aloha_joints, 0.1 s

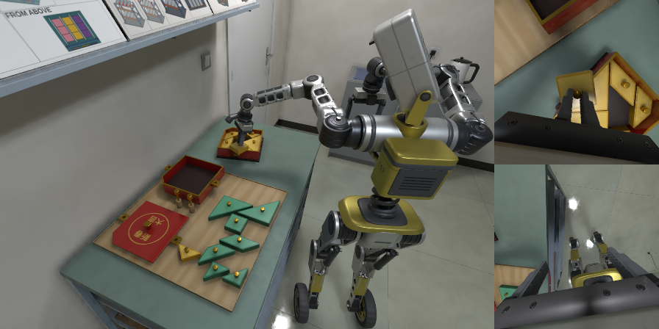R joints 110 5 -77 106 -67 98 -75, 274 52 1153, 0 0 -100, 0 -100 0, 110. L joints 98 3 106 93 79 65 21, 329 566 963, -7 14 -99, 91 41 -1, 15. Torso joints 458. Base. Camera -727 479 1664, 78 4 -62, 6 -100 2
[1.715, 0.060, 1.845, 1.624, 1.371, 1.136, 0.371, 0.13, 1.914, 0.083, -1.350, 1.848, -1.171, 1.704, -1.311, 1.00, 0.458, 0.000, 0.000, 0.000]

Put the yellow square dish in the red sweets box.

[1.681, 0.067, 1.836, 1.423, 1.340, 1.180, 0.512, 0.00, 1.914, 0.083, -1.350, 1.847, -1.171, 1.704, -1.312, 1.00, 0.458, 0.000, 0.000, 0.000]
